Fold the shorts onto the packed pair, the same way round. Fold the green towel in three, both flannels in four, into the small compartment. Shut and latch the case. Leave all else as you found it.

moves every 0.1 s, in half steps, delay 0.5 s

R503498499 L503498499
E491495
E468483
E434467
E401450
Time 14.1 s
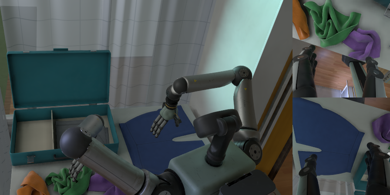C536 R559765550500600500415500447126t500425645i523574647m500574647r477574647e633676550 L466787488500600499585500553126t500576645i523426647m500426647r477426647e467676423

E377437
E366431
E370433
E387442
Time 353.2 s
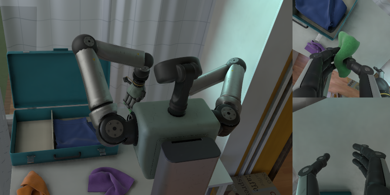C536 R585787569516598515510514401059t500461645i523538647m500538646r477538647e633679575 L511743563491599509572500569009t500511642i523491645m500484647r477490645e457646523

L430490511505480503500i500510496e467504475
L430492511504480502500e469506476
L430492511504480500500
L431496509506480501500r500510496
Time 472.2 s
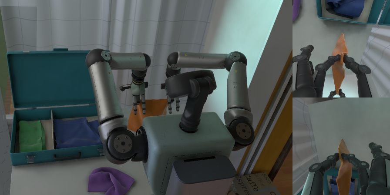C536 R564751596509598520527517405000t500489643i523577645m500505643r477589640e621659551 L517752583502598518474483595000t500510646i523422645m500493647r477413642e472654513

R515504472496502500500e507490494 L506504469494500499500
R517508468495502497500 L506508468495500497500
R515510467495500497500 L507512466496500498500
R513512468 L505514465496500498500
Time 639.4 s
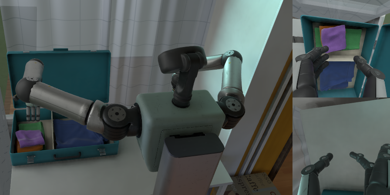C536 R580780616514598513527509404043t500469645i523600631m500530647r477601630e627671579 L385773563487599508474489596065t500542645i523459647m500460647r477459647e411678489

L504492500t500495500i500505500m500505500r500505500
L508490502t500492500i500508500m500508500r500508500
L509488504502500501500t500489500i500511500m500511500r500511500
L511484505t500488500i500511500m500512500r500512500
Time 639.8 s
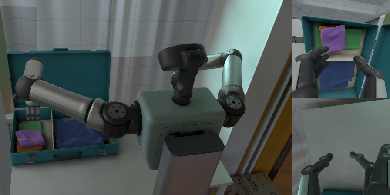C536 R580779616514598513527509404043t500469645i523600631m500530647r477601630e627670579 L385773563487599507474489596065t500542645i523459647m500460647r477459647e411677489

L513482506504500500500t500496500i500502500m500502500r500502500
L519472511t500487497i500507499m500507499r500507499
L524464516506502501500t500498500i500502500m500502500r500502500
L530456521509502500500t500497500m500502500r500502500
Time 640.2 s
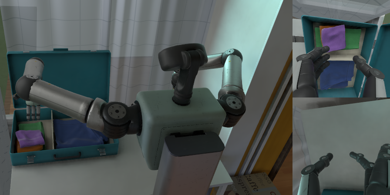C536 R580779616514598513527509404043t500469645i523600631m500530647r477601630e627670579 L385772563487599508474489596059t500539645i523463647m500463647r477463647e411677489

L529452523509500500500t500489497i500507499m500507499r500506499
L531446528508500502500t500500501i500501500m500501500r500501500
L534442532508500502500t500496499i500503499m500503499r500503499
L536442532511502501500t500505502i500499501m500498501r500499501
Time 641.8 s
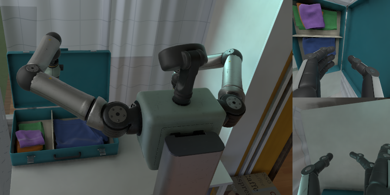C536 R580779616514598513527509404043t500469645i523600631m500530647r477601630e627670579 L406734587487593533476465591034t500527645i523475647m500475647r477475647e414665490

L514448544513502502500
L509454542511500501500
L506460538508500502500
L504466533508500502500e518482526
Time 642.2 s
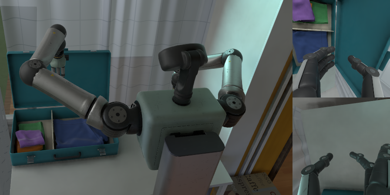C536 R580779616514598513527509404043t500469645i523600631m500530647r477601630e627670579 L412723597487590543477456587034t500527645i523475647m500475647r477475647e416662493

L504472529508500502500
L502478519505500503500
L501486512504500502500
L501490507
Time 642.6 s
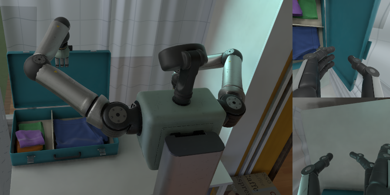C536 R580779616514598513527509404043t500469645i523600631m500530647r477601630e627670579 L414713607486585550478448582034t500527645i523475647m500475647r477475647e419659498

L502494505502500501500
L503494504
L503494504
hold
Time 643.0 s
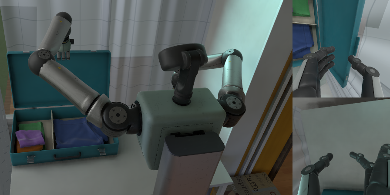C536 R581779616514598513527509404043t500469645i523600631m500530647r477601630e627670579 L415707614486583554478444580034t500527645i523475647m500475647r477475647e421656501

hold
hold
hold
L502498496
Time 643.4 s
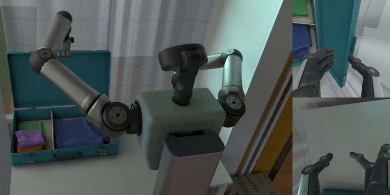C536 R580779616514598513527509404043t500469645i523600631m500530647r477601630e627670579 L414706616485582555479443579034t500527645i523475647m500475647r477475647e422655502

L500498496
hold
L502498496
hold
L504498497
hold
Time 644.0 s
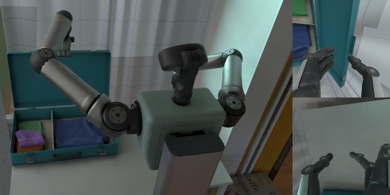C536 R580779616514598513527509404043t500469645i523600631m500530647r477601630e627670579 L414705616485582555479443579034t500527645i523475647m500475647r477475647e422655503

R503494499
R503488499e495492502 L502500496e500496504
R501480498e495482502 Le498490504
R501472498e495476502 Le496486505
R502468496e495472502 Le496484505
R503464499e495466502 Le496480505
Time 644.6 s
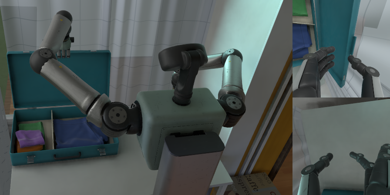C536 R581779616514598513527509404043t500469645i523600631m500530647r477601630e627670579 L414705616485582555479443579034t500527645i523475647m500475647r477475647e422655503

R504462497e495466502 Le496480505
R501458498e495464502 L503498499e496478505
R501460498e495464502 Le497478505
R501462498e495466502 Le497480505
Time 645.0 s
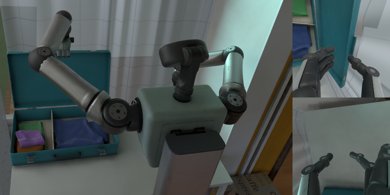C536 R580774616514598513527509404043t500469645i523600631m500530647r477601630e627666579 L414705616485582555479443579034t500527645i523475647m500475647r477475647e421653502

R504466497e495468502 Le497482505
R504472497e493472501 L502496496
R502478496e495482502 Le502488505
R501484498e497490501
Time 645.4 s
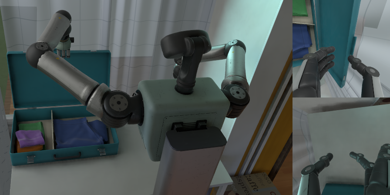C536 R580765616514598513527509404043t500469645i523600631m500530647r477601630e627658579 L414706616485582555479443579034t500527645i523475647m500475647r477475647e420649502

hold
hold
L503496499
hold
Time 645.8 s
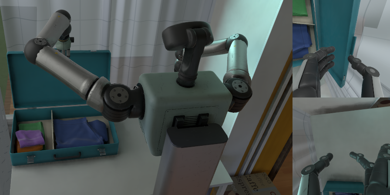C536 R581759616515598513527509404043t500469645i523600631m500530647r477601630e627650579 L414706616485582555479443579034t500527645i523475647m500475647r477475647e419644502

hold
hold
L504496491 B502500500
L507498486 B505501500
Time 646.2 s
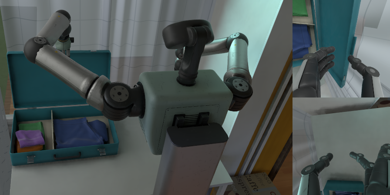C536 R581758616514598513527509404043t500469645i523600631m500530647r477601630e627649579 L414706616485582555479443579034t500527645i523475647m500475647r477475647e419643501

L509498482 B509501500
L509500482 B511501500
L509500480 B512501500
L510500478 B511501500
L511496477 B510501500
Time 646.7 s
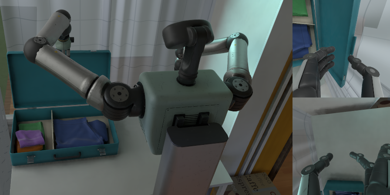C536 R580757617514598513527509404043t500469645i523600631m500530647r477601630e627649579 L414705615485582555479443579034t500527645i523475647m500475647r477475647e418643501

L509494482 B507501500
hold
hold
hold
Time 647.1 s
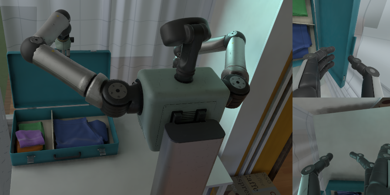C536 R578758622514598513527509404043t500469645i523600631m500530647r477601630e625649583 L414706616485582555479443579034t500527645i523475647m500475647r477475647e415644502

L499502502t500503500i500497500m500497500r500497500
L494508513t500506500i500494500m500494500r500494500
L488514521498500499500t500509500i500490500m500491500r500491500
L485516526496500500500t500509500i500491500m500491500r500491500
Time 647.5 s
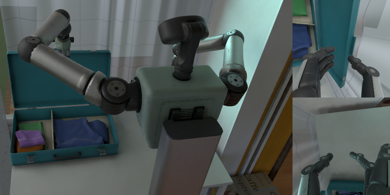C536 R578758624514598513527509404043t500469645i523600631m500530647r477601630e624649586 L414706616485582555479443579034t500527645i523475647m500475647r477475647e413644502

L486518524
L490516526498500499500
L492516527498500499500
L493514528498500499500
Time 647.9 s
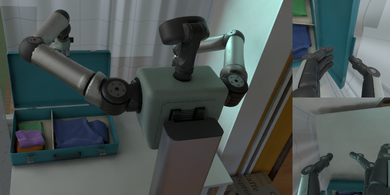C536 R578757623514598513527509404043t500469645i523600631m500530647r477601630e624649586 L413707618485582555479443579041t500530645i523472647m500472647r477471647e413644503

L494514526
L495514524
L496508518500498500500
L498506513
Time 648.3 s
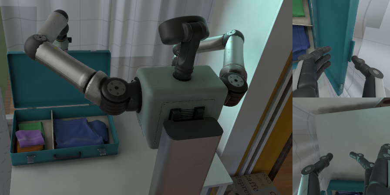C536 R578758623514598513527509404043t500469645i523600631m500530647r477601630e624649586 L410711624486584553478445581055t500537645i523465647m500464647r477464647e416645510

L500500504500500500500
L501500503t500504501
hold
Lt500505501
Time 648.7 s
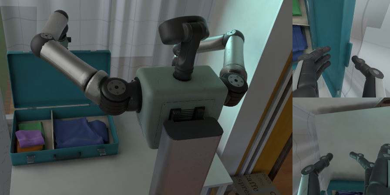C536 R578758623514598513527509404043t500469645i523600631m500530647r477601630e624649586 L408714630486584552478446582055t500537645i523464647m500464647r477464647e420646517

Lt500507501
L502504501
L502510501497500501500t500508501
L501512503t500509501
L501512503498500499500t500509501
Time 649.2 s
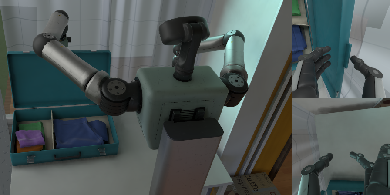C536 R578757623514598513527509404043t500469645i523600631m500530647r477601630e624649586 L408715631486584552478446581052t500534644i523464647m500464647r477464647e421647519

L502500501500500500500t500510501
L501498503t500510501
L500496504498500499500
Lt500510501
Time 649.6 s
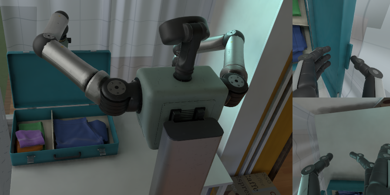C536 R578757623514598513527509404043t500469645i523600631m500530647r477601630e624649586 L408716631486585551478447582053t500534645i523464647m500464647r477464647e421647519

Lt500511501
hold
Lt500512501
L501498503498500499500
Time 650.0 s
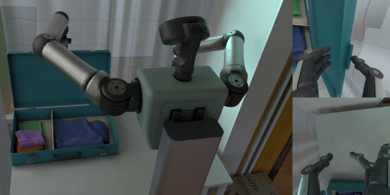C536 R578757623514598513527509404043t500469645i523600631m500530647r477601630e624649586 L408716631486584552478446582054t500535645i523464647m500464647r477464647e421648519

L502498501
L503496499498500499500t500513501
L504496497498500499500
L503496499498500499500
hold
Lt500510500
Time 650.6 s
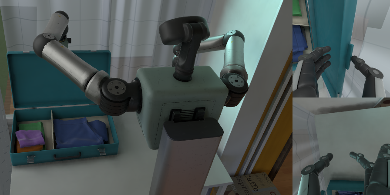C536 R578757623514598513527509404043t500469645i523600631m500530647r477601630e624649586 L408716630486585551478447582054t500536645i523464647m500464647r477464647e421647519

hold
Lt500509500
hold
L502498501
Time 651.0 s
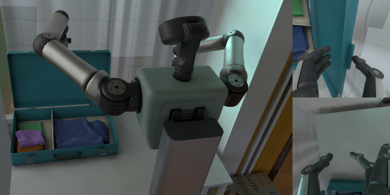C536 R578757623514598513527509404043t500469645i523600631m500530647r477601630e624649586 L408716630487586550478449583057t500539645i523464647m500464647r477464647e421647519

L502500501t500508500
L501502503
L501504503t500507500
hold
L501506503t500506501
L501508503
L502500501t500505501
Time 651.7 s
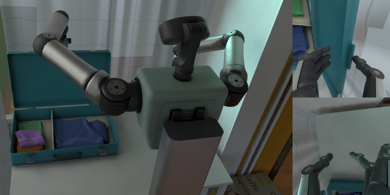C536 R578757623514598513527509404043t500469645i523600631m500530647r477601630e624649586 L408716630487586549478449583058t500540645i523464647m500464647r477464647e421647519

Lt500504501
hold
Lt500503500
Lt500503500
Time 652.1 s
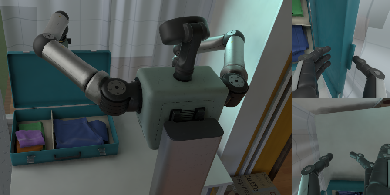C536 R578757623514598513527509404043t500469645i523600631m500530647r477601630e624649586 L408717630486586550478448583058t500540645i523464647m500464647r477464647e421647519

Lt500502500
L502500501
L503500499
L504500497t500502501
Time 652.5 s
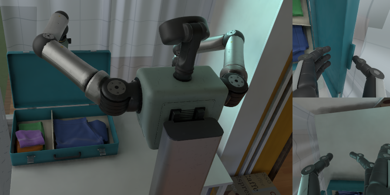C536 R578757623514598513527509404043t500469645i523600631m500530647r477601630e624649586 L408716630486586550478448583058t500539645i523464647m500464647r477464647e421647519

L503500495
L503498493t500501501
hold
Lt500499500
Lt500498500
hold
L504500497t500497500
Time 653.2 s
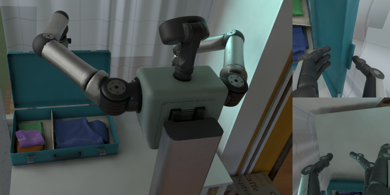C536 R578757623514598513527509404043t500469645i523600631m500530647r477601630e624649586 L408716630487586550478448583058t500540645i523464647m500464647r477464647e421647519

L504502497
L504504497t500496499
L502504496t500495499
L502506496
L502508496t500495499
L503510495t500494500
L502498496500500500500t500494500
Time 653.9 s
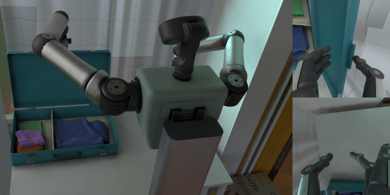C536 R578757623514598513527509404043t500469645i523600631m500530647r477601630e624649586 L408716629487586550478448583059t500540646i523464647m500464647r477464647e420647518

Lt500493500
Lt500493500
Lt500494499
Lt500494499
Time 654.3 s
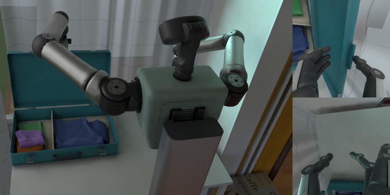C536 R578757623514598513527509404043t500469645i523600631m500530647r477601630e624649586 L408717629486585550478448582059t500540645i523464647m500464647r477464647e420647518

Lt500494499
hold
L503502493496500500500
L503504488494500499500
L504504486494500499500
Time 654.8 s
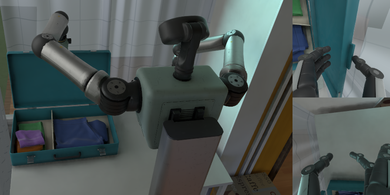C536 R578758623514598513527509404043t500469645i523600631m500530647r477601630e624649586 L408716630486585551478448582056t500538645i523464647m500464647r477464647e420647518

L505504485494500499500
L504504487494500499500
L504506487493500497500
L504506487
L504506487494500499500t500493500
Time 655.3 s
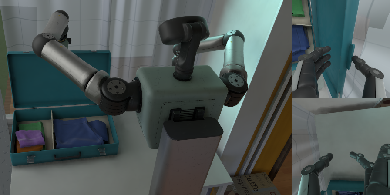C536 R578757623514598513527509404043t500469645i523600631m500530647r477601630e624649586 L408716629487586549477449583056t500538645i523464647m500464647r477464647e421647519

L504506487492500498500
L504506487492502498500
L505506485492502498500t500492500
L505504485
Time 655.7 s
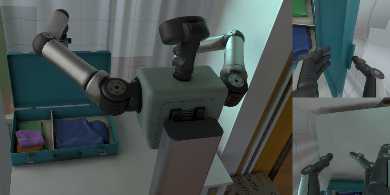C536 R578757623514598513527509404043t500469645i523600631m500530647r477601630e624649586 L409716627488588546477452585057t500539645i523464647m500464647r477464647e421646519

L503504488494500499500
Lt500492500
L503508495
hold
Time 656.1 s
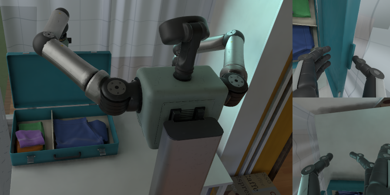C536 R578758623514598513527509404043t500469645i523600631m500530647r477601630e624649586 L409715625488589544477455586057t500539645i523464647m500464647r477464647e421646519

hold
L504508491496500498500
L504506487492500498500
L506504483490500498500
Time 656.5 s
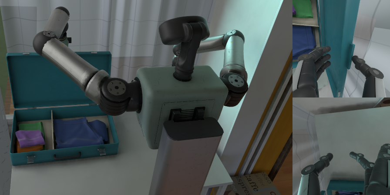C536 R578757623514598513527509404043t500469645i523600631m500530647r477601630e624649586 L410715624489590542477456587056t500538645i523464647m500464647r477464647e421645519

L506504483490500498500
L506504483490500498500t500493499
L506504483490500498500
L506504483490500498500
L505504485490502498500i500501500m500501500r500501500
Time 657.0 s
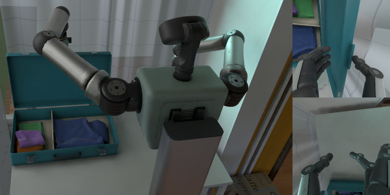C536 R578757623514598513527509404043t500469645i523600631m500530647r477601630e624649586 L410714623489591540476458588056t500538645i523464647m500464647r477464647e421645519

L504496486492500498500t500499500m500502500r500502500
L506492487492500498500t500499500m500501499r500501499
L506492487492500498500
L505492489494500499500t500496499i500502499m500502499r500502499
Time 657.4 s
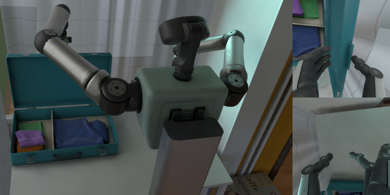C536 R578757623514598513527509404043t500469645i523600631m500530647r477601630e624649586 L411714620490593536475462589054t500536645i523464647m500464647r477464647e422643520

L505492489495500497500t500490498i500506499m500505500r500505500
L504492491493500497500t500483496i500509498m500509499r500509499
L504494491492500498500t500480494i500510498m500510498r500510498e525486523
L504494491494500499500t500481493i500510498m500509498r500509498e522484519
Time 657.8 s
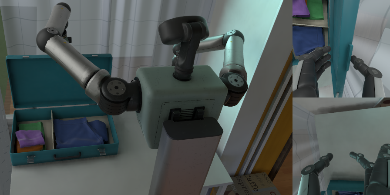C536 R578757623514598513527509404043t500469645i523600631m500530647r477601630e624649586 L411714618492595530475469592050t500533645i523465647m500466647r477466647e424642522

L505494489t500490497i500507499m500506499r500506499e513492515
L505496489t500508504i500497502m500497502r500497502
L503498488500500500500t500503503i500499501m500499501r500500501
L503498488t500497500i500502500m500502500r500502500
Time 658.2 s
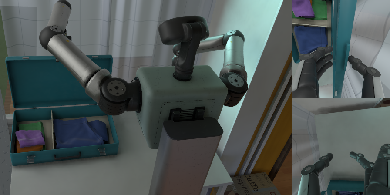C536 R578757623514598513527509404043t500469645i523600631m500530647r477601630e624649586 L412713616494597524475475593035t500524643i523471646m500471646r477471646e426641524

Lt500506502i500502501m500502501r500502501
Lt500507502i500501501
Lt500509503m500500501
Lt500505501
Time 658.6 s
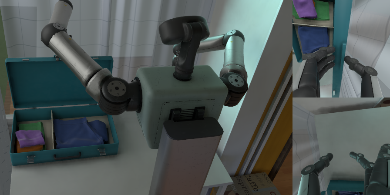C536 R578757623514598513527509404043t500469645i523600631m500530647r477601630e624649586 L412712614494597522474477594026t500518642i523475646m500475646r477475646e428639525

Lt500502500
L501498498498500499500t500499500i500501500m500501500r500501500
L503500499496500498500t500498500i500502500
L502502501494500499500t500497500i500503500m500503500r500503500
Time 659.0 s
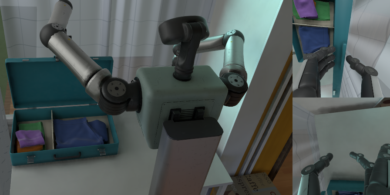C536 R578757623514598513527509404043t500469645i523600631m500530647r477601630e624649586 L412712614494597522474477594030t500523644i523476646m500476647r477476647e427638524

L501502503494500499500t500495498i500503499m500503499r500503499
L501502503494500499500t500489497i500506499m500506499r500506499
L501502503494500499500t500483493i500509497m500509497r500509497
L502502501493500497500t500484494i500509498m500509498r500509498
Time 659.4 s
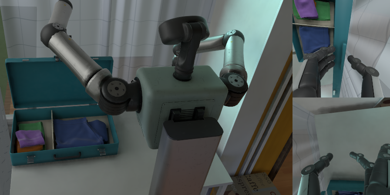C536 R578757623514598513527509404043t500469645i523600631m500530647r477601630e624649586 L412712614494598521474478594032t500526645i523476647m500476647r477476647e428638524

L502504501493500497500t500480491i500511496m500511496r500512496e543506540
L502506501494500499500t500478490i500512496m500512496r500513496e543508540
L502506501494500499500m500513496e546512542
L502506501t500477490i500514496m500514496r500515495
